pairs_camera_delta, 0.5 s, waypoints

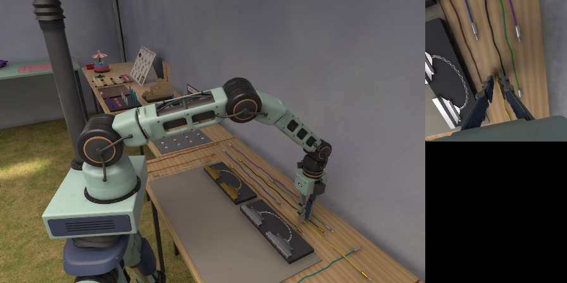R 337 269 1093, 0 88 47, 89 -21 40, 16. Base. Camera 791, -1 -88 -47

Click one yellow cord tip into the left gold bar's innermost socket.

position x=+2 y=+15 z=+6 rotation rx=+0.0 ry=+0.1 rz=-0.2
